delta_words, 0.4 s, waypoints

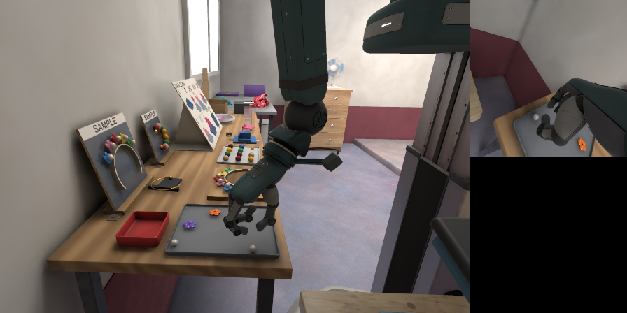R 33 288 388, 0 100 -6, -91 -3 -42, 7, tips 18 30 107, 18 63 108, 7 43 74. Base. Camera 327, 0 34 94, 100 -1 0

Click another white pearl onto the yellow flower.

R right 2 down 35 near 4 ccw 1 open 1t500500500m500500500 B500500500
